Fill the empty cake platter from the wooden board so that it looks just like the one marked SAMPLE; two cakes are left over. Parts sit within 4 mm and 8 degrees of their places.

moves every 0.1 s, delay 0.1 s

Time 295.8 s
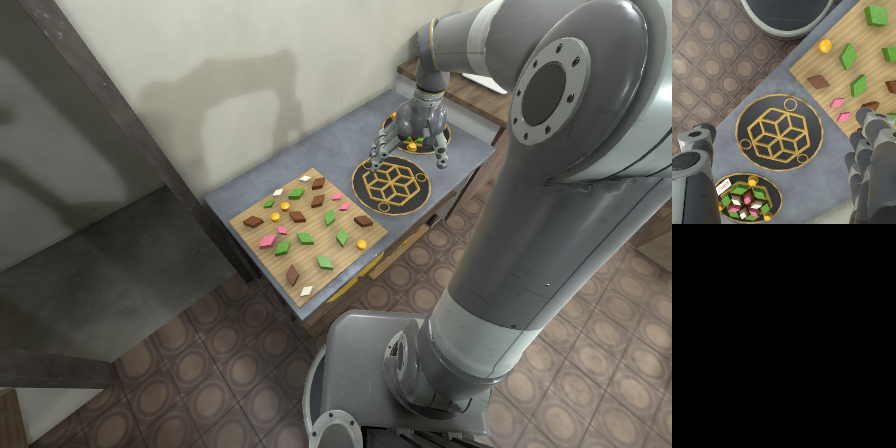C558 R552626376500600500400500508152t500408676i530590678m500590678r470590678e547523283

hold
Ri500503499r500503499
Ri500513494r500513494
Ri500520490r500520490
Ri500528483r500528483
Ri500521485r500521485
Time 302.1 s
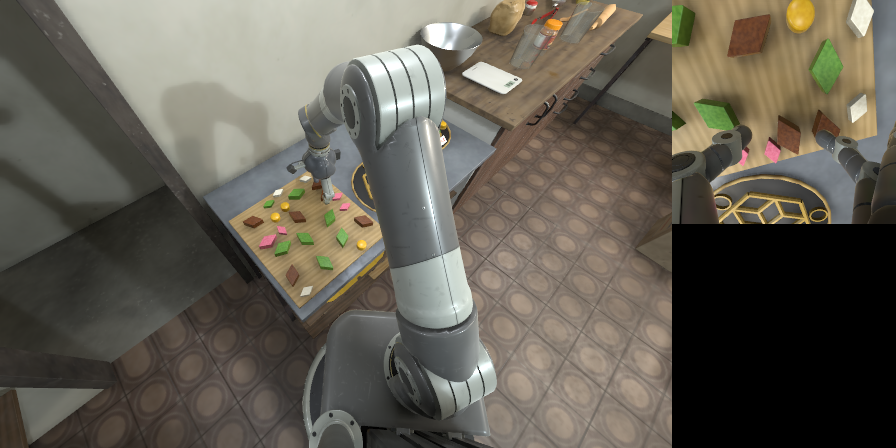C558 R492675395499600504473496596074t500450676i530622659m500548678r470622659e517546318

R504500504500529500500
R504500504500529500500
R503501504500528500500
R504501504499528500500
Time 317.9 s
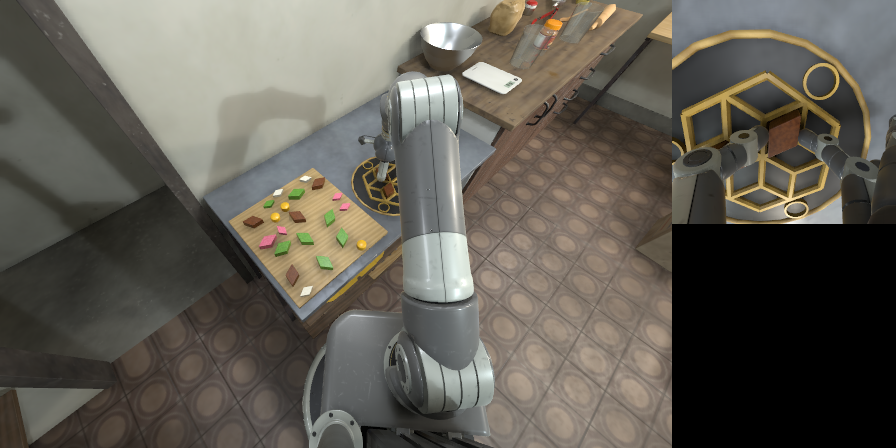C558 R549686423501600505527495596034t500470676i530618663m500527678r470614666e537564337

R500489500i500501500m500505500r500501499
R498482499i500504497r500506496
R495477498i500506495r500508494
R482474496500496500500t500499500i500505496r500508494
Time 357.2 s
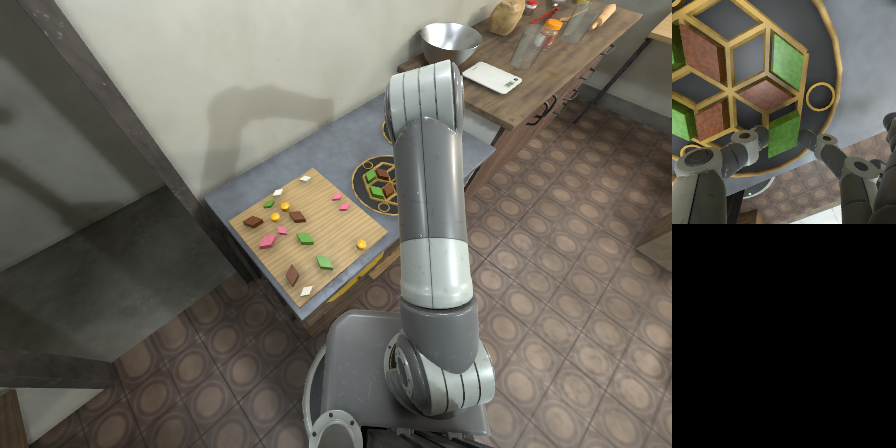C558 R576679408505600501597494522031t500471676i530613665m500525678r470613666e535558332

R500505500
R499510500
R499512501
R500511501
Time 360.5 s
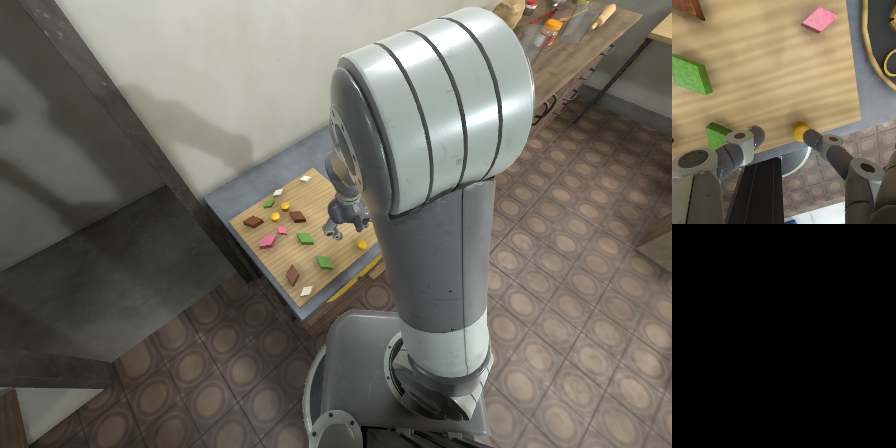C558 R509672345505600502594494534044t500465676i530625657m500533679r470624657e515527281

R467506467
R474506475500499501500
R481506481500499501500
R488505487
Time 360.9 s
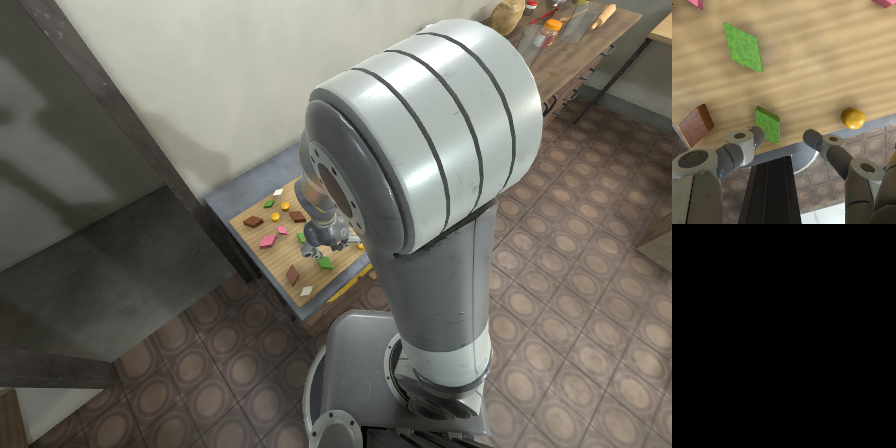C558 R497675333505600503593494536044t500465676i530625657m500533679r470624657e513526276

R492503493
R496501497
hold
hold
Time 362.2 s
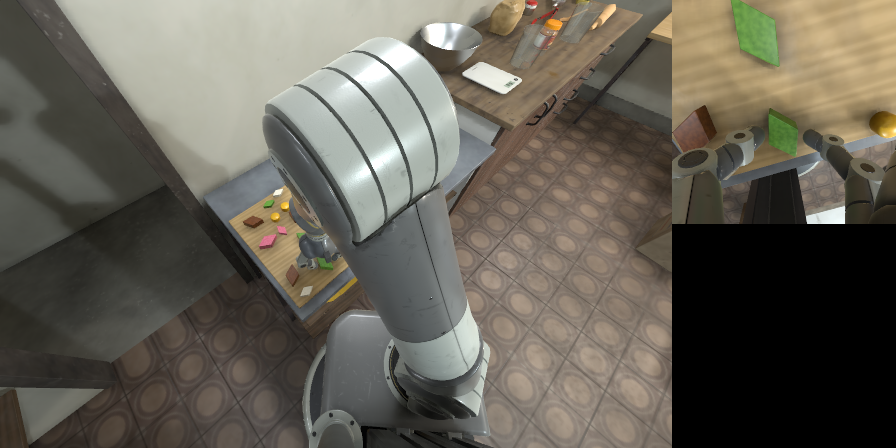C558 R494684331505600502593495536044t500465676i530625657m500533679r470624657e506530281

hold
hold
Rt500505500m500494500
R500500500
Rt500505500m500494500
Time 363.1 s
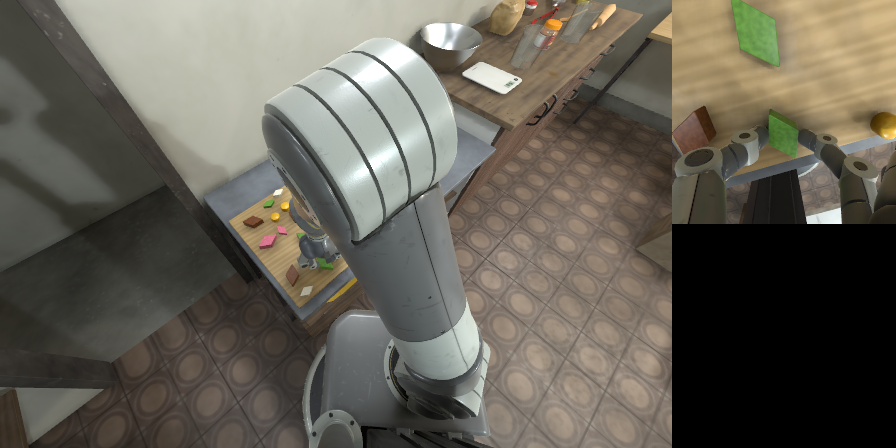C558 R494684331505600502593495536031t500471676i530625657m500526679r470624657e506530281

Ri500495504r500495505
R500497500i500493505r500493506
R500492500i500494505m500496499
R501485501
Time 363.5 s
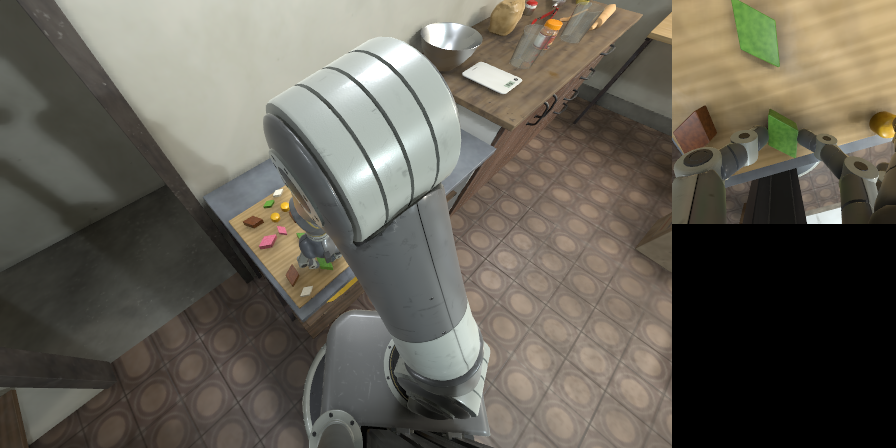C558 R495683331505600502593495536031t500470676i530618662m500525678r470618663e507529280

R502478502i500496503r500497502
R510475510500498500500r500496502
R522477522500495500500
R532483532499492500500
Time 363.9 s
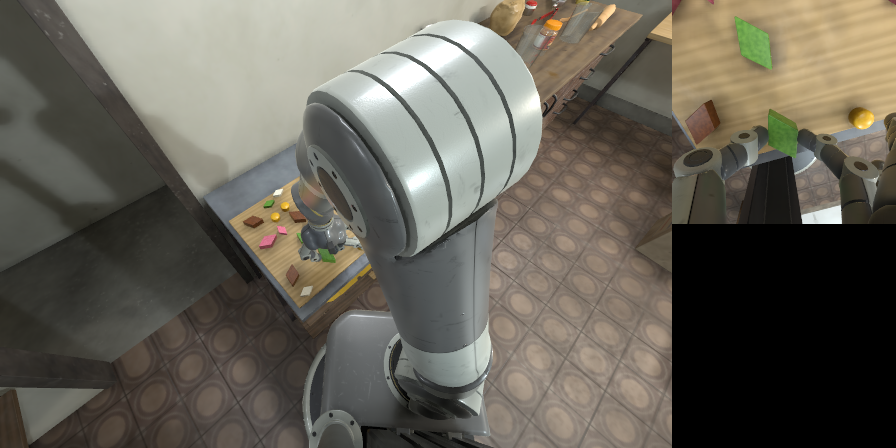C558 R499673336504600503592495540031t500470676i530614665m500525678r470613666e515525277

R538488538499488499500
R541492540500485499500
R542495540500484500500
R542497541500483500500
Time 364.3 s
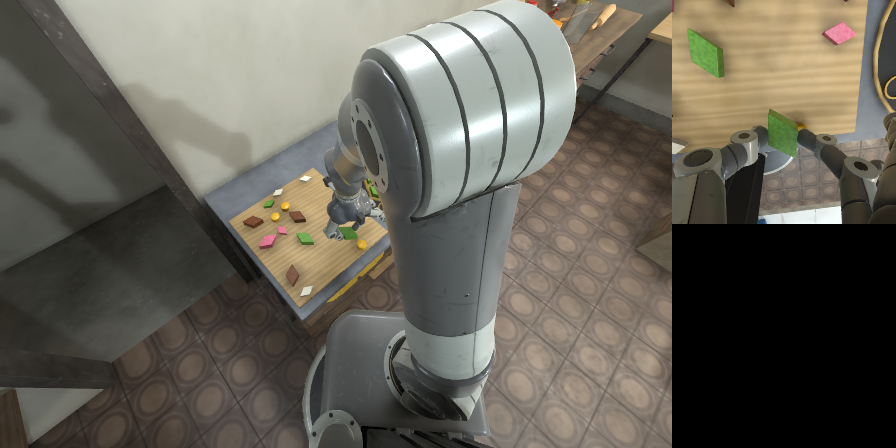C558 R517668353504600503581495559031t500470676i530614665m500525678r470613665e521526285

R541498541501483500500
R541500541501482500500e506510528
R542501541501482499500e508512530
R542503541501483499500e513513532
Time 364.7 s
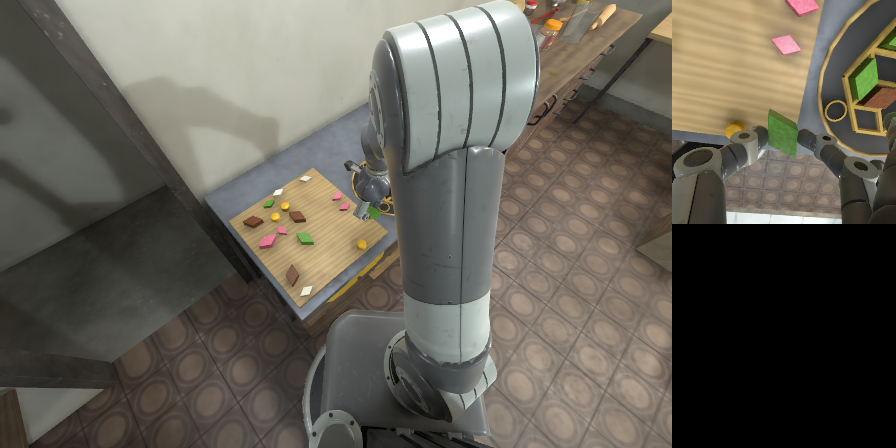C558 R536668371503600504562495579031t500470676i530614665m500525678r470613665e525531298

R542505540501484500500
R539506538501485500500
R535508535501488500500
R529510529501491500500
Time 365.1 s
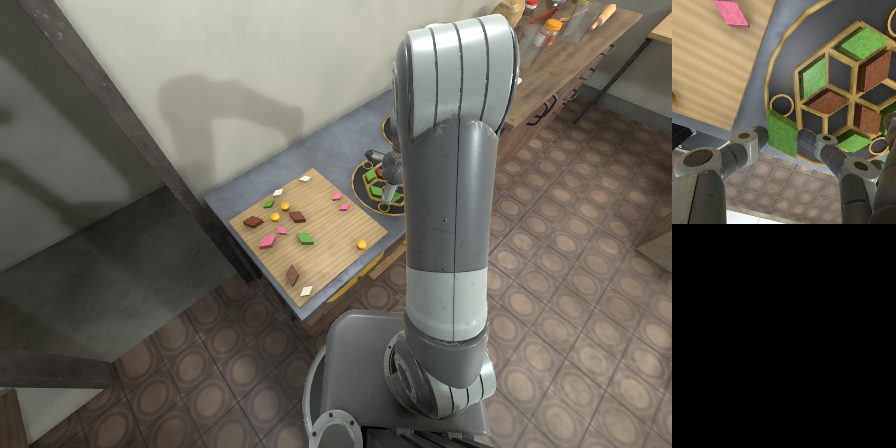C558 R554671388502600504542495590031t500470676i530614665m500525678r470613665e532538312

R523512522501493500500
R514513515501495500500
R505513506
R501511501
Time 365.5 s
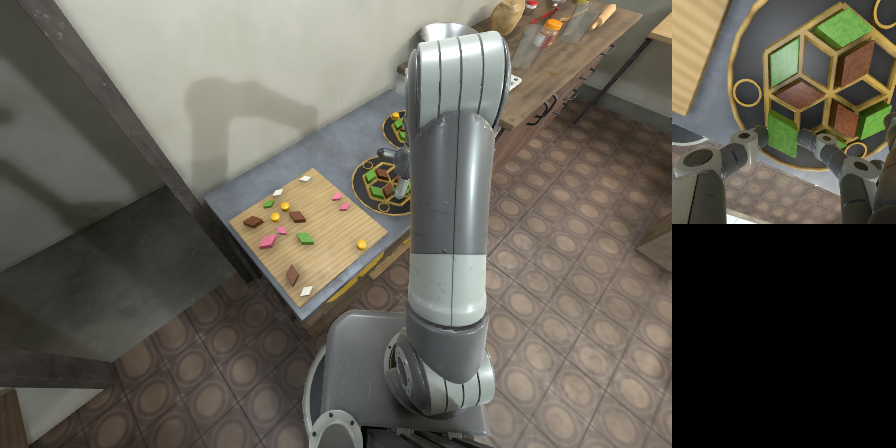C558 R561677395501600504535495593031t500470676i530614665m500525678r470613665e537544320

R500507499
hold
R500501500
hold
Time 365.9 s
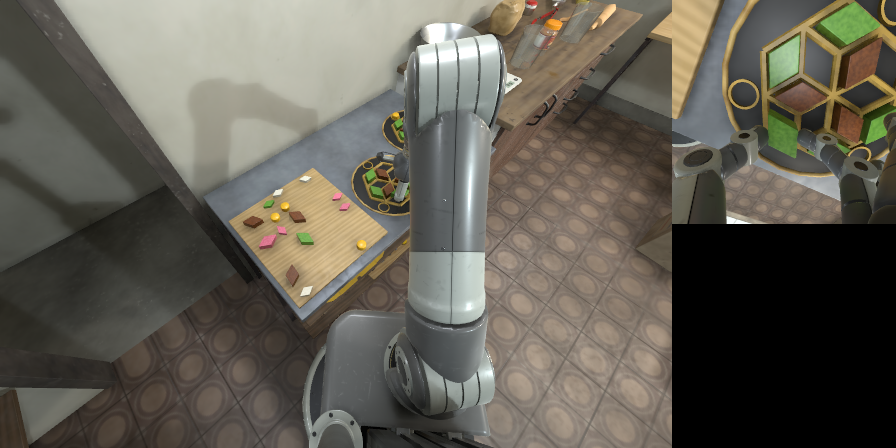C558 R561679395502600505535495593031t500470676i530614665m500525678r470613665e537545321

hold
hold
R500505500
R500510500500499500500
R500512501
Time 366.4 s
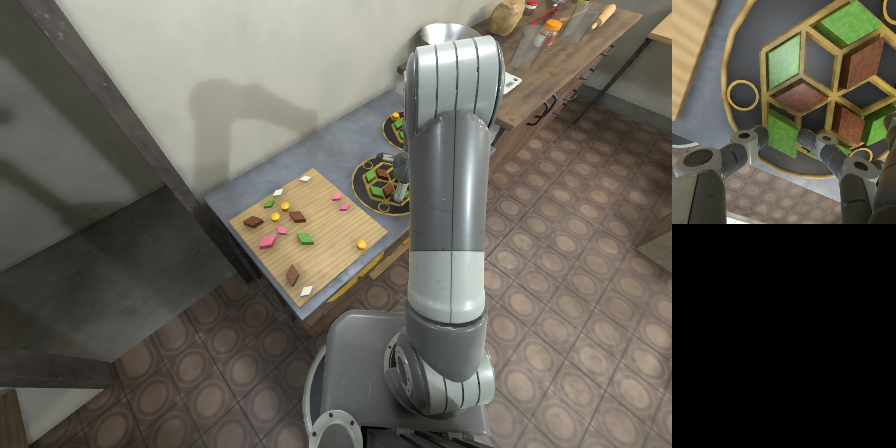C558 R561682395502600505535495594031t500470676i530614665m500525678r470613665e537546322

R500511500
R500508500
R500505500
R500502500
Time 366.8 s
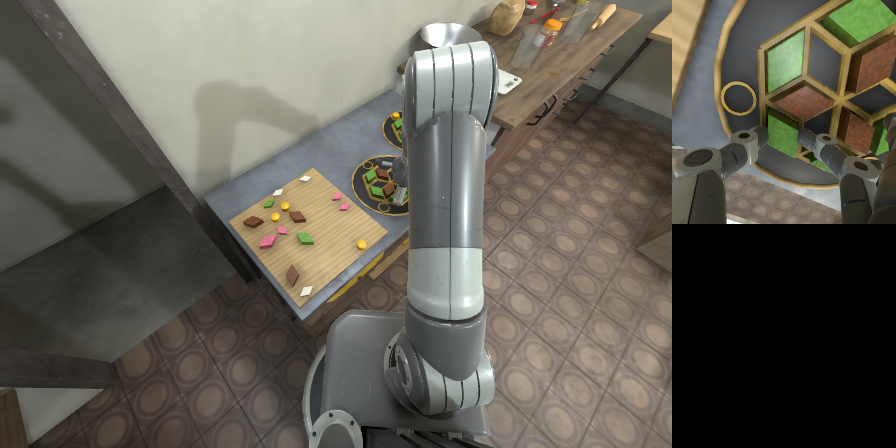C558 R561686395502600505535495594031t500470676i530614665m500525678r470613665e537548324

hold
R500500500
hold
Ri500499501m500498499r500500501
R500500500t500501500i500500501m500499500r500500501
R500501500t500499500i500500499m500501500r500499500
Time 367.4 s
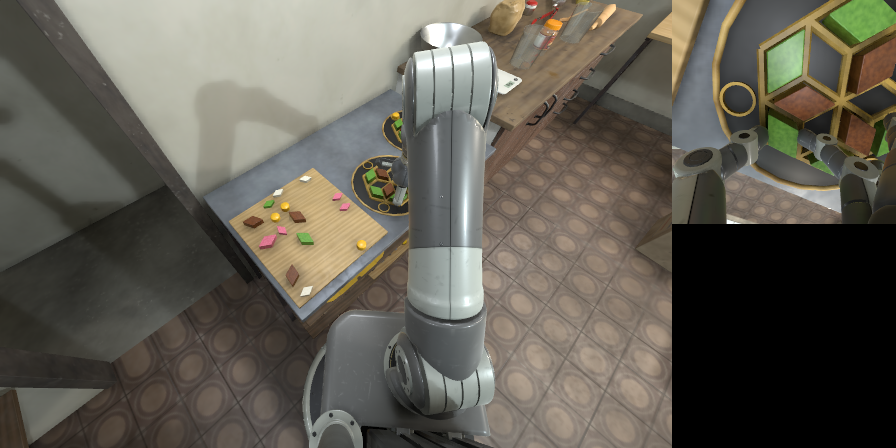C558 R561686395502600505535495594032t500470676i530614666m500526678r470614666e537548324

R500500500t500497500m500502500r500499500
R500498500t500496500i500498500m500503500
R500494500t500495500i500497502m500504500
R500489499t500497500i500509493m500506500r500506496
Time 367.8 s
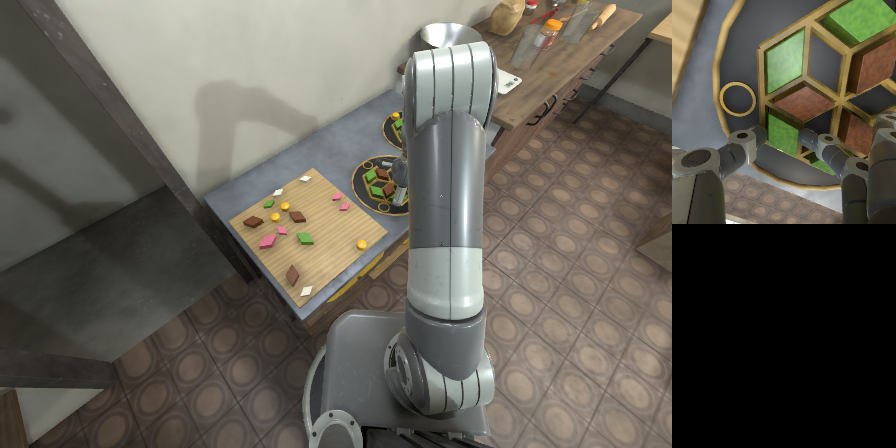C558 R561685395502600505535495594039t500467676i530608670m500529679r470612666e537548324

R498481498i500512490r500508494
R493476496500499500500i500515488m500502500r500508494
R480476490500498500500i500509493r500507495
R466479482499497500500i500507494
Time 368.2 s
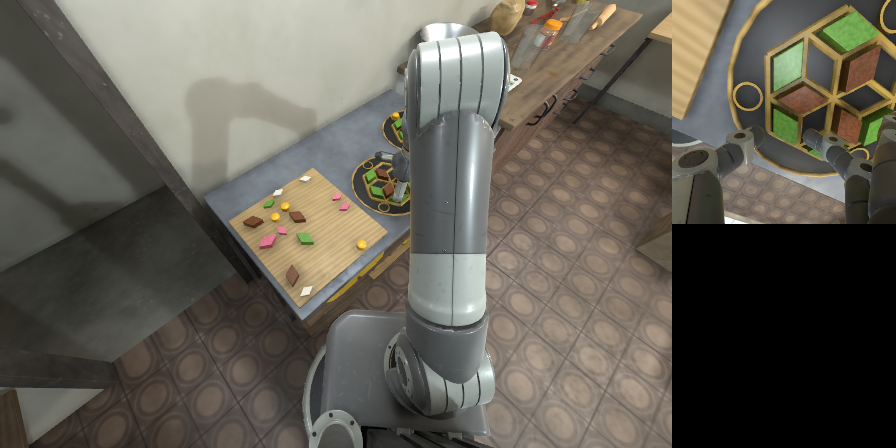C558 R556675393501600506533494594044t500465676i530616664m500533679r470622659e535542317

R456484476499495499500i500504497r500502498
R452489474500494500500i500505496
R450494473499493500500r500501499
R449497473499493500500i500505496r500503497
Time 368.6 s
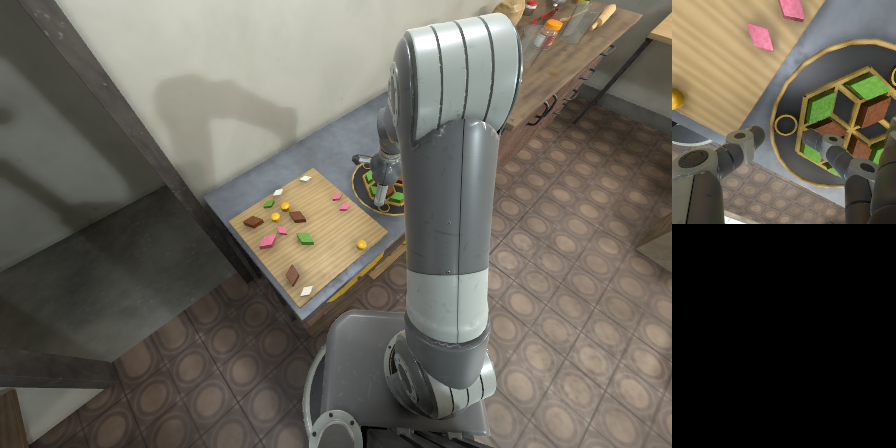C558 R536670382501600506525494597044t500465676i530621660m500533679r470620661e528534305

R448499473499493500500i500504496r500503497
R449500472499492500500r500505496
R449502473500492500500i500503497
R449504473500492500500i500504496r500505496
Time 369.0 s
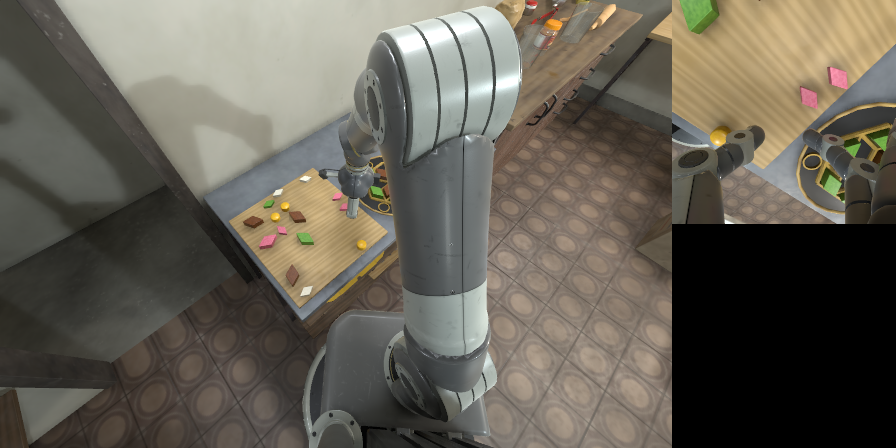C558 R512670370501600506513494599044t500465676i530621660m500533679r470622659e521531297

R449505473499492501500r500503497
R450506473499493501500e482501488
R455506476500495500500i500505496
R461507479500496500500
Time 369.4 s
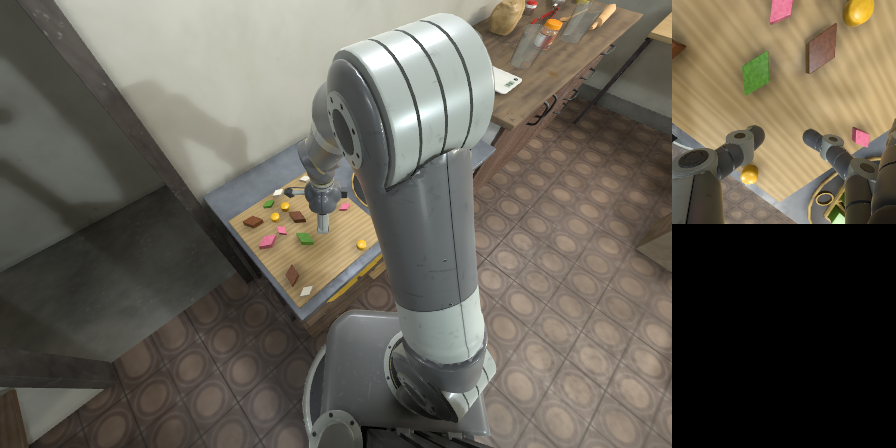C558 R490672359501600506503494600044t500465676i530622659m500533679r470625657e513531292

R470507484500496501500i500503497
R478506488
R485505491499499500500
R491504495500499500500
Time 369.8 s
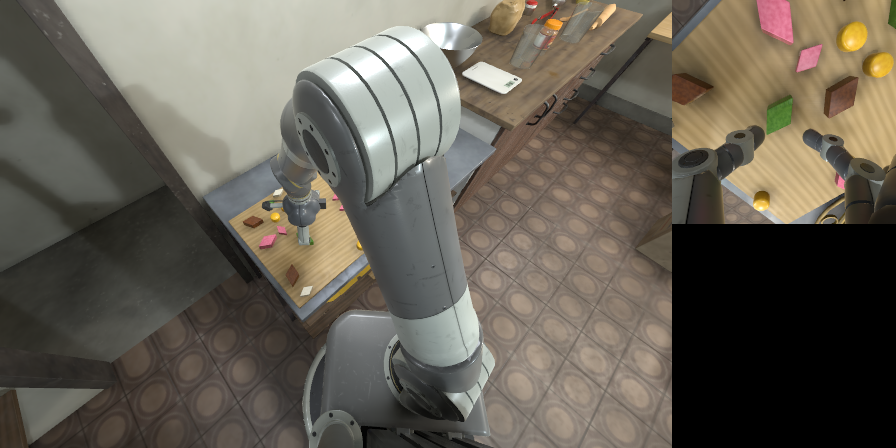C558 R480675353500600505499495600044t500465676i530625656m500532679r470625657e509533291

hold
hold
hold
R500500500
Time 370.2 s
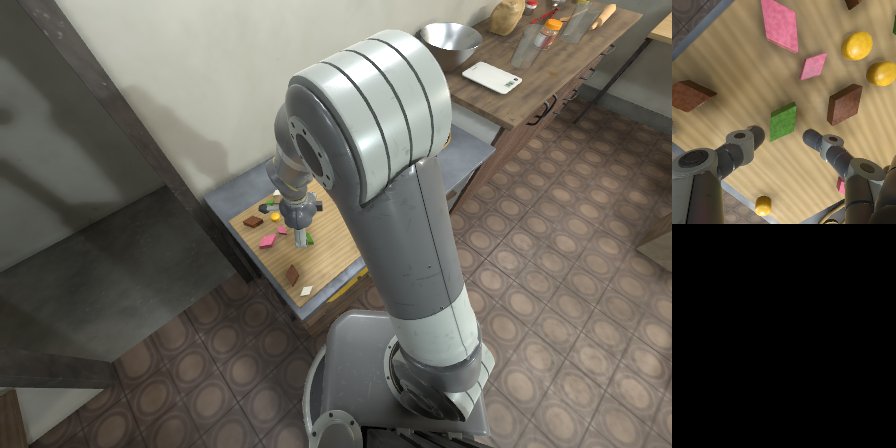C558 R479676353500600506498494600044t500465676i530625656m500533679r470625657e508533290

R500501500
R500506500
R500512500500501500500
R500515500
R500515500
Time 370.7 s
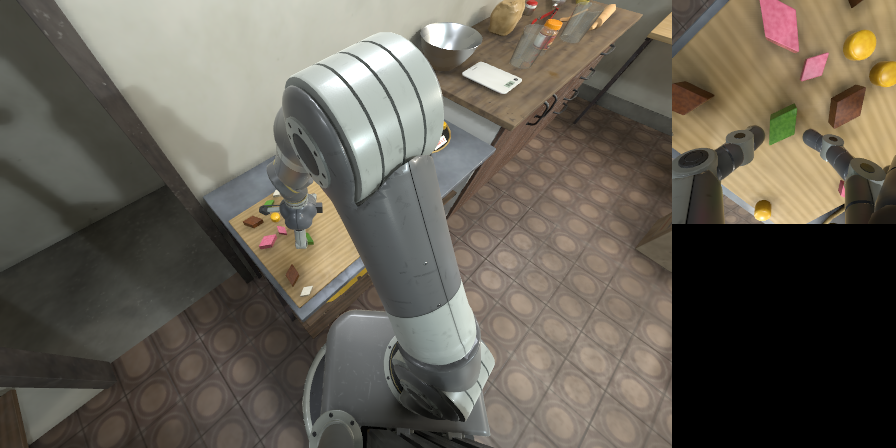C558 R479679353500600506499494600044t500465676i530625656m500532679r470625657e506535293

R500511499
R500507499
R500503500
hold
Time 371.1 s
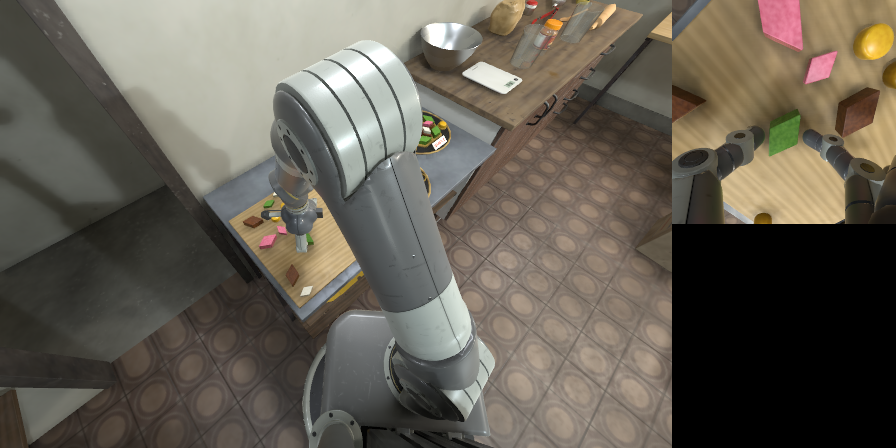C558 R478684352500600506499494600044t500465676i530625656m500532679r470625657e505536295

hold
hold
Rt500506500m500494500
hold
Rm500494500
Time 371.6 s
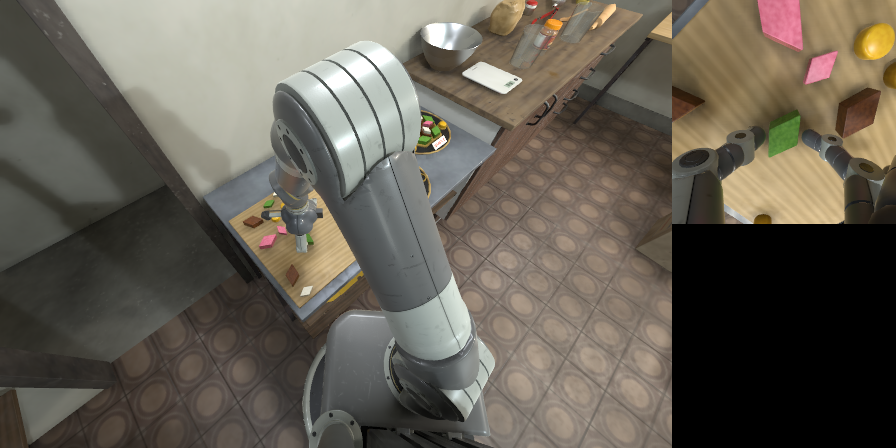C558 R478684353500600506499494600036t500469676i530625656m500529679r470625657e505536295

Rt500506500m500494500
Rt500506500m500494500
Rt500502499i500498501m500496498r500499501
Rt500502499i500494505m500495498r500495505
Ri500494505r500493506
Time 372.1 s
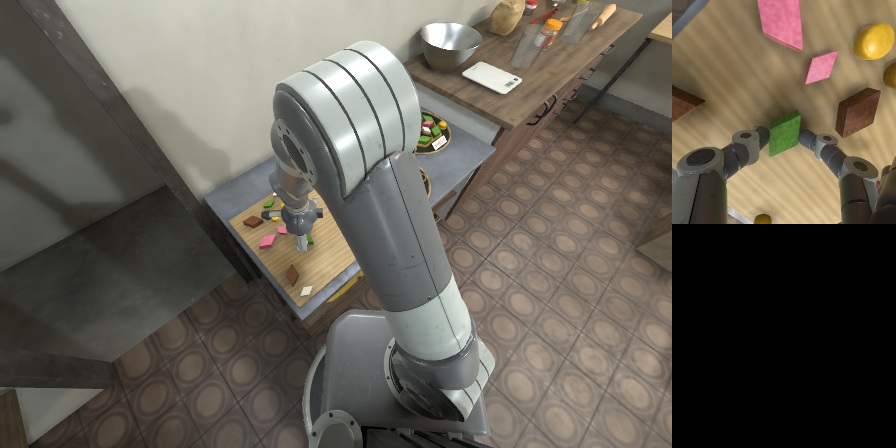C558 R478684353500600506499494600031t500471676i530623658m500526678r470624658e505536295

R500498500r500493506
R500492500i500495504r500496503
R501484501i500495504r500496503
R503477503
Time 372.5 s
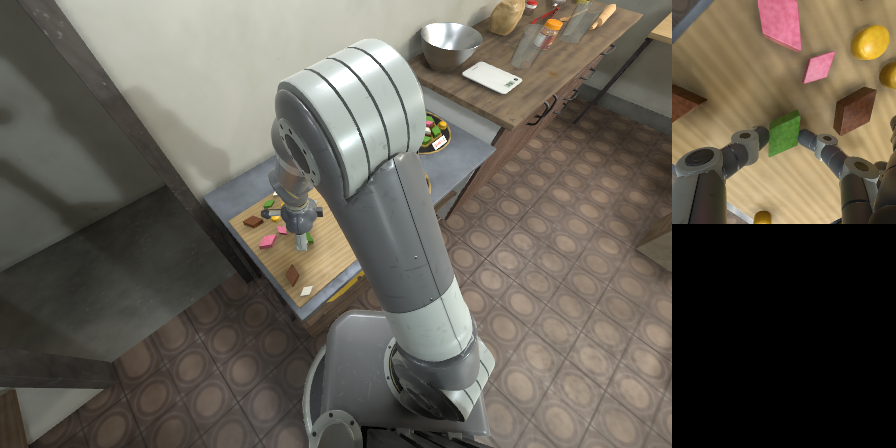C558 R479680353500600506499494600031t500471676i530617663m500526678r470617664e507535293

R511475512499499500500i500497503r500497502
R522478525499496500500
R532484537500493500500
R538489542500491500500i500502498m500496499r500499501
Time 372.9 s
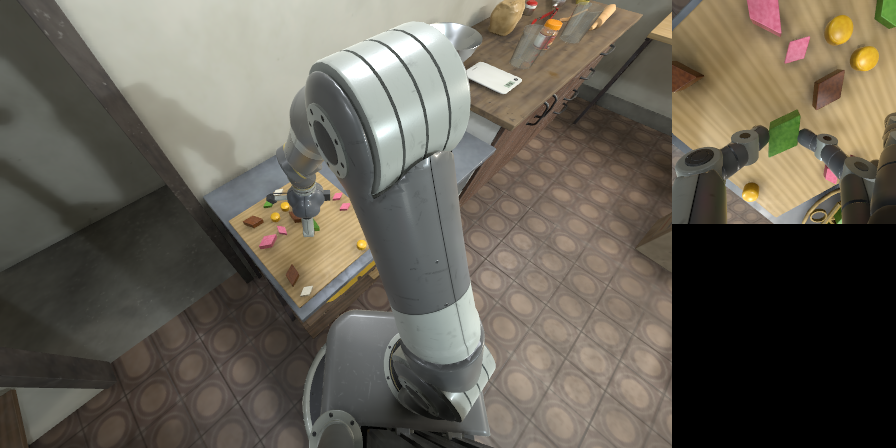C558 R488671363500600505493495600031t500471676i530614666m500526678r470614666e514532294

R540492544500490500500
R540494546500489500500
R541496546500488500500t500503499i500498501
R541498545500487500500
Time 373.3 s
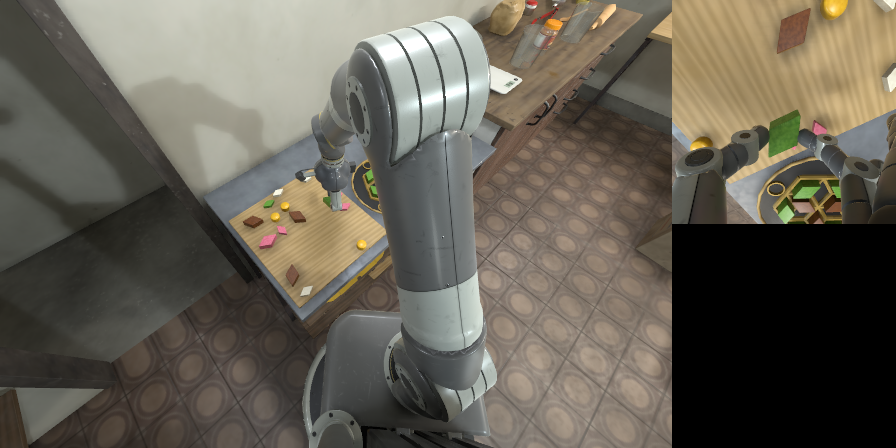C558 R506668383498600505476495597031t500471676i530616664m500526678r470613666e522536305

R541499545501486500500
R540500546501486500500
R540501546501486500500
R540503545501487500500
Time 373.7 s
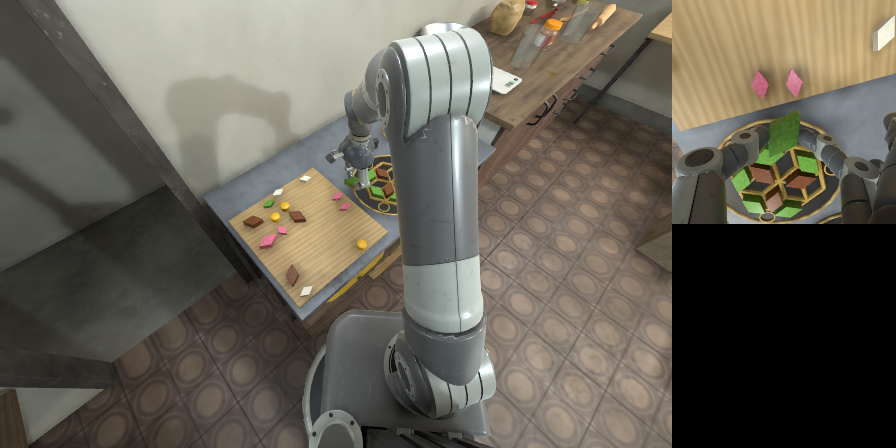C558 R524668403497600504455495589031t500471676i530614666m500526678r470613666e531543318

R541504545501488500500
R540505545501488500500e519529531
R538506543501489500500e518531529
R535508539501491500500
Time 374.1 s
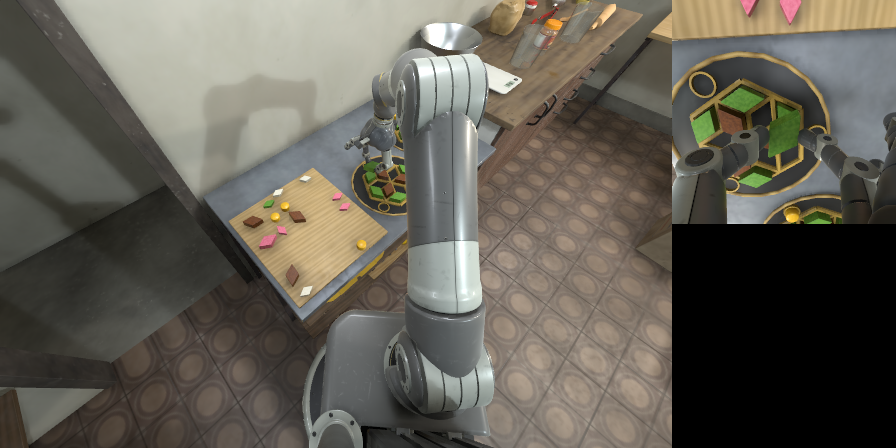C558 R542670422497600504439495579031t500471676i530614666m500526678r470613666e540557332

R529510533501493500500
R523511526501495500500
R515512517501497500500
R506513507501498500500
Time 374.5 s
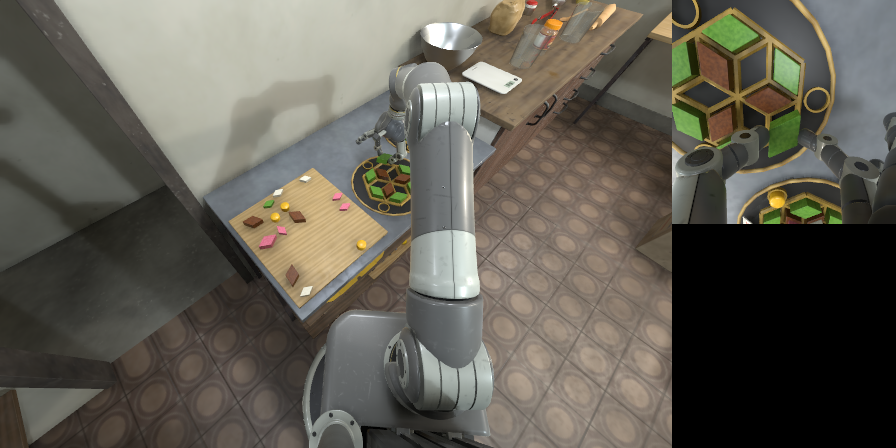C558 R553675434496600503433495574031t500471676i530614666m500526678r470613666e546570340

R500512501
R499507500
R500504500
hold
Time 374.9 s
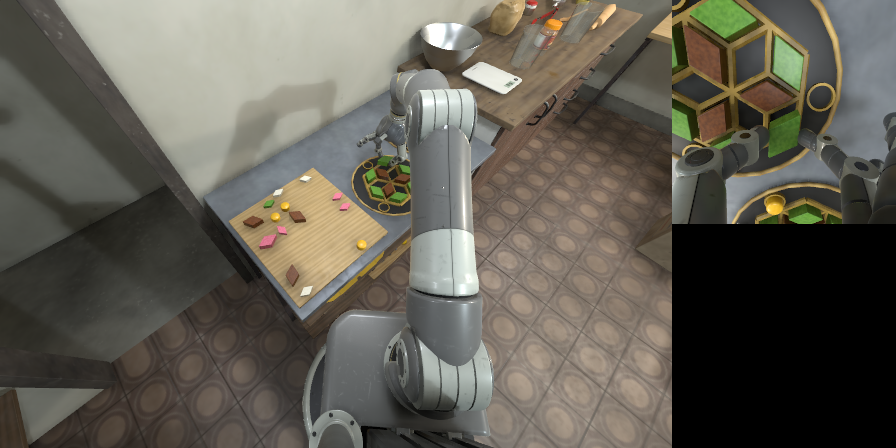C558 R553679434496600504432495573031t500471676i530614666m500526678r470613666e547571341

hold
R500499500
hold
R500502500500501500500
R500507500500502500500
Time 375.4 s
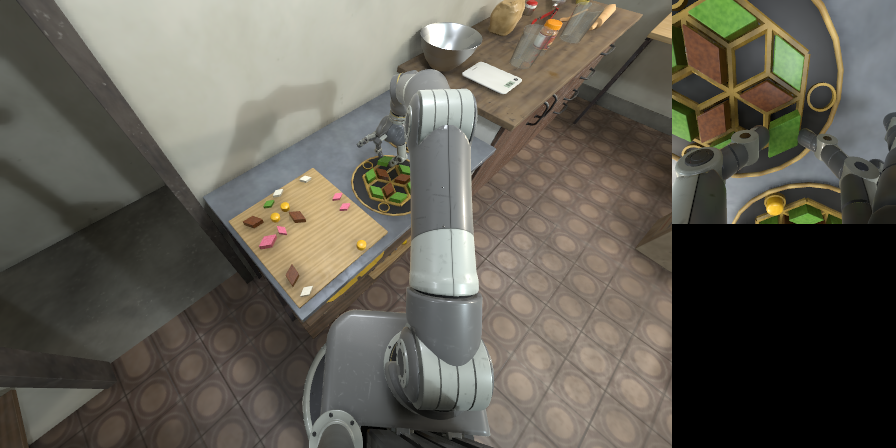C558 R553680434496600504433495574031t500471676i530614666m500526678r470613666e547571341

R500511500
R500512500500501500500
R500510500
R500507500
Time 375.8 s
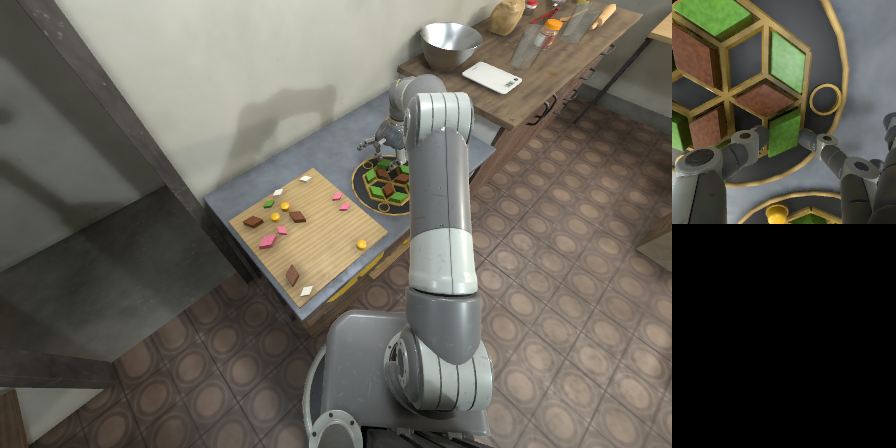C558 R553685434496600504434495575031t500471676i530614666m500526678r470613666e547574343

R500504500
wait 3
R500500500t500501499m500498499
Rt500499500m500499500
Rt500498500m500502500
R500498500t500497500m500503500
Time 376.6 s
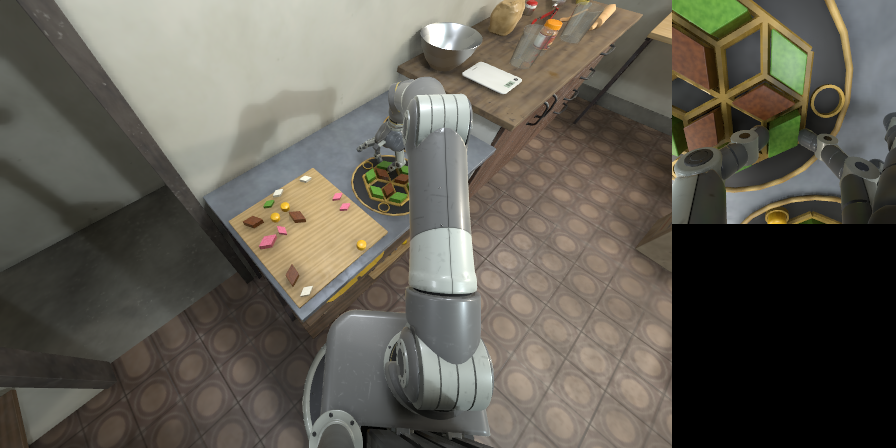C558 R553686434496600504434495575033t500470676i530614666m500526679r470613666e547574343

R500494500t500496500m500504500
R500488499t500495500i500503498m500506500r500503498
R497480497t500497500i500507495m500504500r500507494
R490475494i500508494r500509493
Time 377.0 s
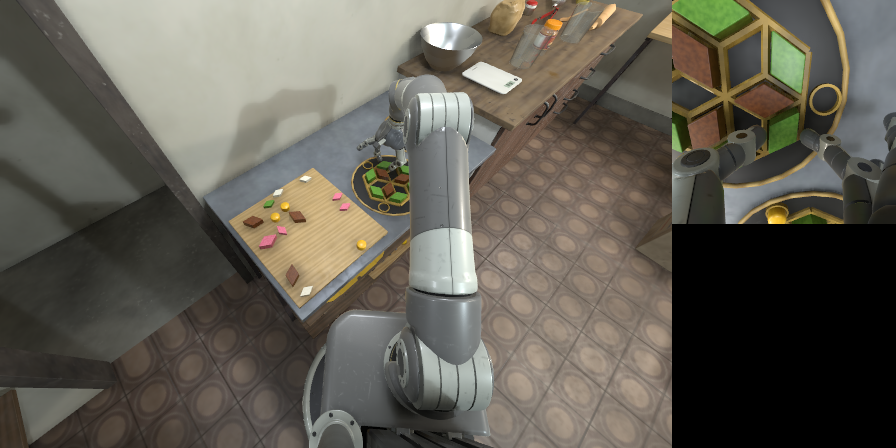C558 R553682434496600504434494575042t500466676i530615665m500531679r470615665e546571341

R476476486500498499500i500507494r500508494
R462480477500497499500i500505496r500505496
R452485470499496500500r500502498
R448490467499494500500
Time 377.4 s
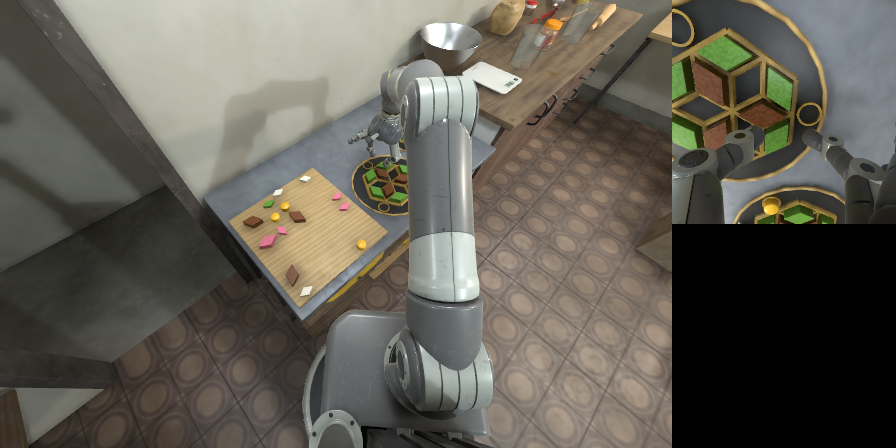C558 R540672427497600505432494573044t500465676i530624658m500533679r470623659e539559333

R447494467499493500500
R446496467499493500500r500503497
R446498466499493500500
R446499466499492500500
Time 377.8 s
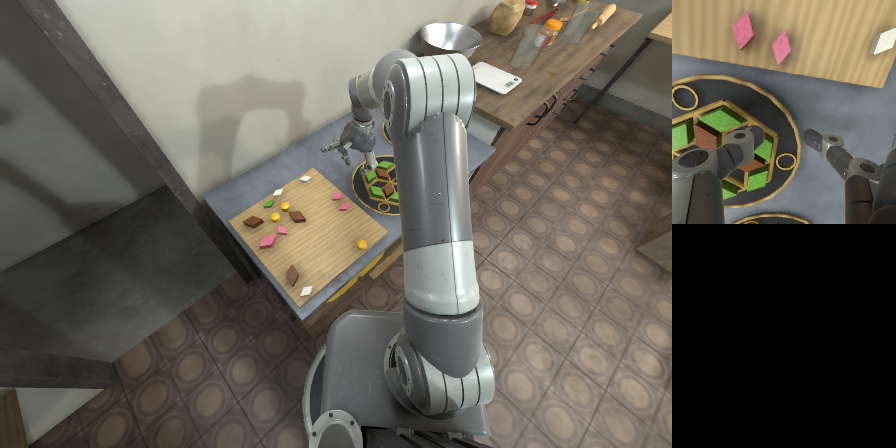C558 R516670412496600504424495565044t500465676i530624657m500533679r470622660e530549324

R445500467500492500500
R445502467500492500500e475492484
R446503466499492500500
R446503467499493500500
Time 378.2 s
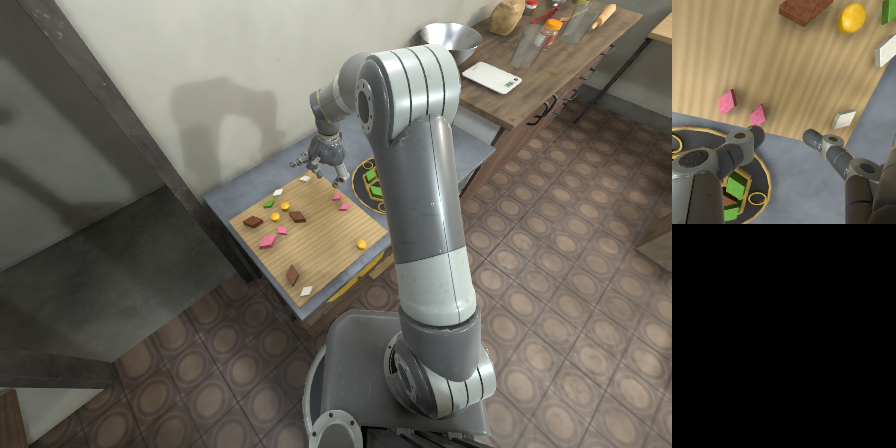C558 R491670397496600503417495555044t500465676i530624657m500533679r470622659e519545317

R447504467500493500500
R448506467500493500500
R452507469499494500500
R458507474499495500500
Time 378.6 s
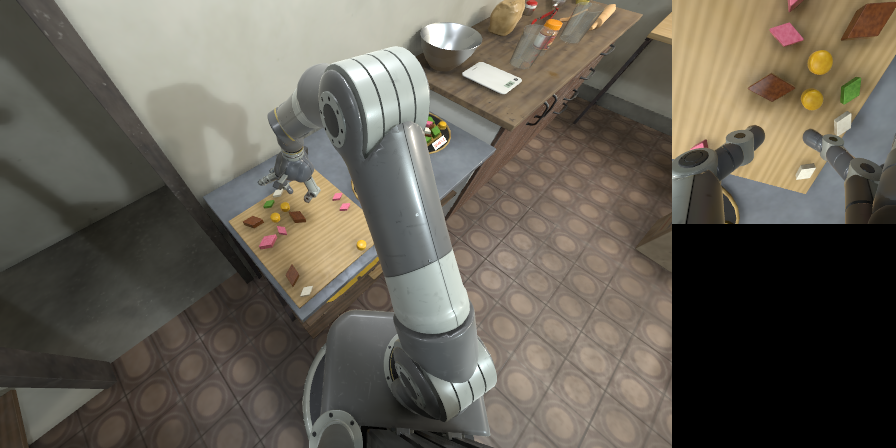C558 R467673383496600502411496546044t500465676i530624657m500533679r470622659e510545313

R468506480500497500500
R476505485500498500500
R484504490
R491503495500499501500
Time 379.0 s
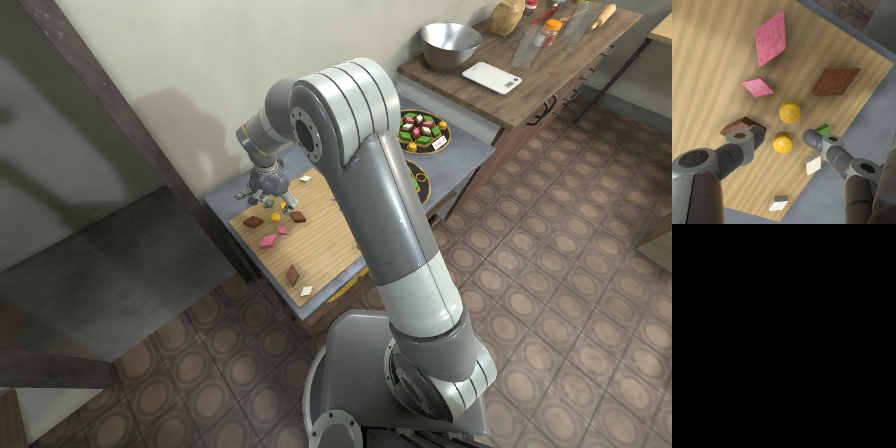C558 R454675375497600502409496542044t500465676i530624657m500533679r470622659e504547311

R496502497
hold
R500500500
hold
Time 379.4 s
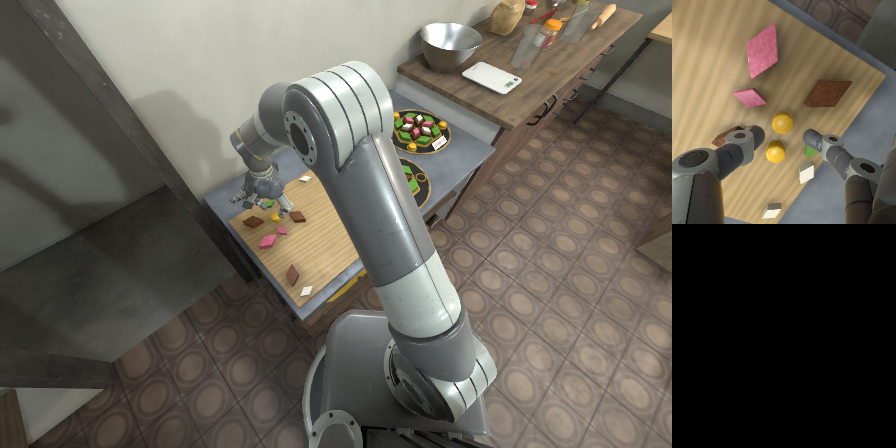C558 R452676374496600502409496542044t500465676i530624657m500533679r470622659e504547311

R500501500
R500507500
R500513500
R500516500
R500515500
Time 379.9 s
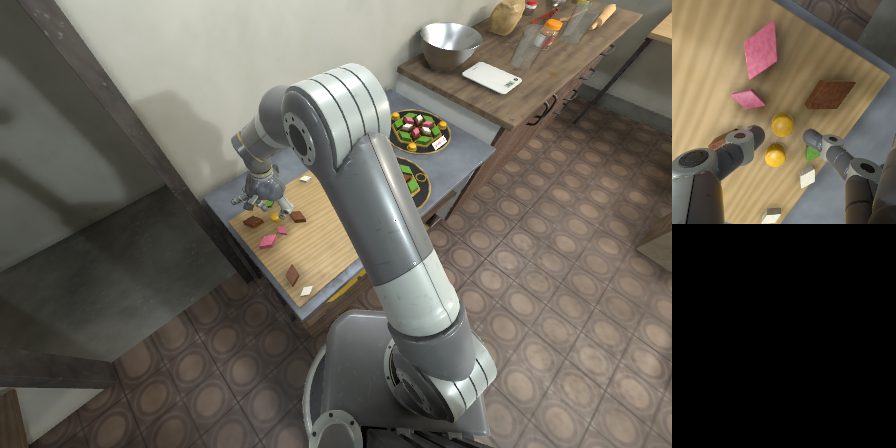C558 R452680374496600502409496542044t500465676i530624657m500533679r470622659e502549313

R501512500
R501507500
R500503500
R500501500
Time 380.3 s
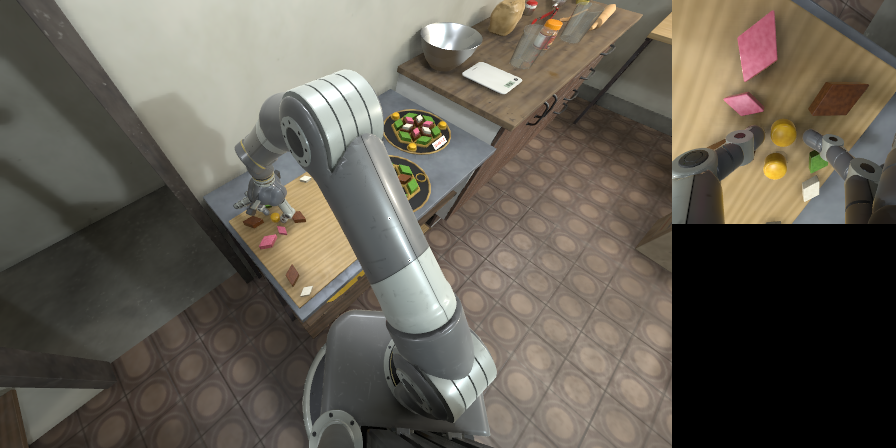C558 R452684374496600502409496542044t500465676i530624657m500533679r470622659e501551314

hold
hold
Rt500506500m500494500r500503497
hold
Rt500506500m500494500
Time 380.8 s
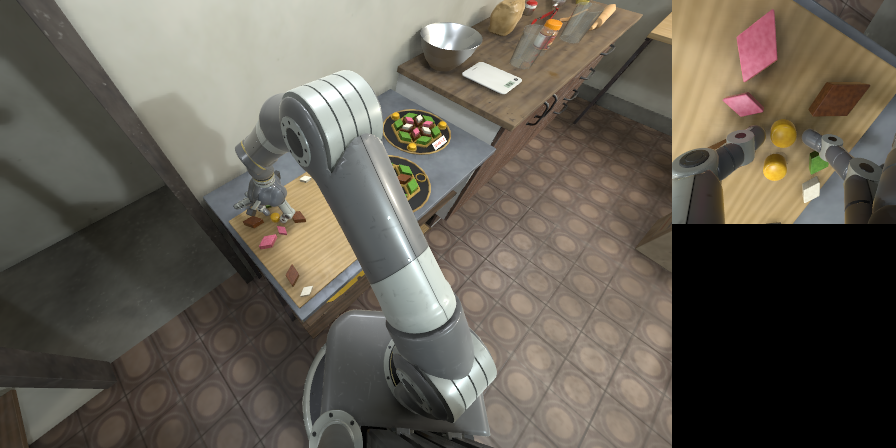C558 R452685374496600502409495542037t500469676i530624657m500529679r470622660e501551314

Rt500506500m500494500r500503497
Rt500506500m500494500
Rt500506500m500494500
Rt500501499m500498499
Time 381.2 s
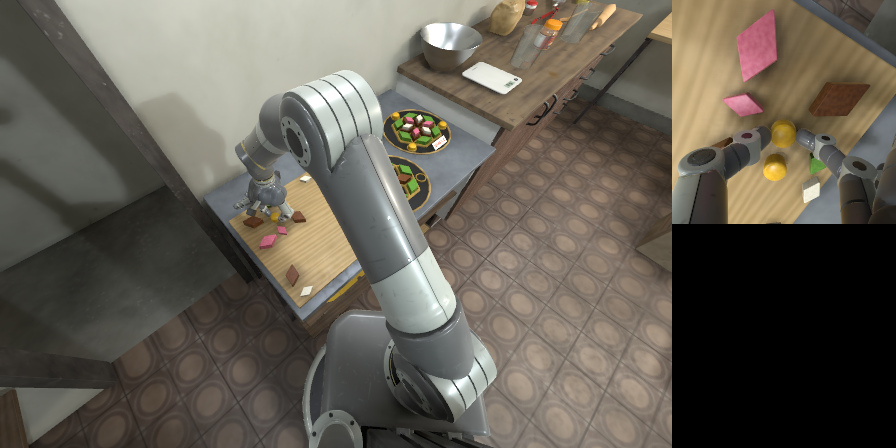C558 R452685374496600502409495542026t500474677i530624657m500524679r470621660e501551314

Rt500502499i500498501m500495498r500502498
R500497500i500496503r500500499
R500492500t500504499i500496503m500494498r500499501
R501484500i500493505
R504477501
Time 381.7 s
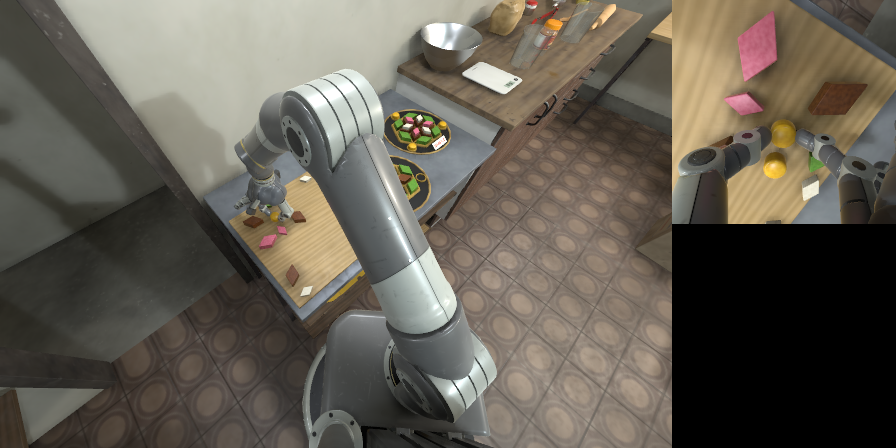C558 R452682374496600502409496542026t500474676i530620660m500523678r470617663e503549313

R516474502i500495504r500500499
R533477504500501500500
R547482507
R555488508499502500500i500498501r500496503
